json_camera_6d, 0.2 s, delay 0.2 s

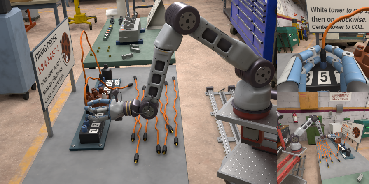R -205 76 1418, -99 5 13, 10 -46 88, 10, tips 18 -13 146, 18 13 146, -18 16 146, -18 -15 146. Base. Camera 773, -8 -90 -43
{"arm": {"position": [-0.205, 0.076, 1.418], "rotation": [-0.102, -0.886, -0.452, 0.098, -0.461, 0.882], "gripper": 0.010, "thumb": [0.018, -0.013, 0.146], "index": [0.018, 0.013, 0.146], "middle": [-0.018, 0.016, 0.146], "ring": [-0.018, -0.015, 0.146]}, "base": [0.000, 0.000, 0.000]}

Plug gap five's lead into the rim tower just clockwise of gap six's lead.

{"arm": {"position": [-0.163, 0.058, 1.431], "rotation": [-0.128, -0.912, -0.389, 0.158, -0.406, 0.900], "gripper": 0.026, "thumb": [0.018, -0.021, 0.146], "index": [0.018, 0.021, 0.146], "middle": [-0.018, 0.020, 0.147], "ring": [-0.018, -0.021, 0.146]}, "base": [0.000, 0.000, 0.000]}
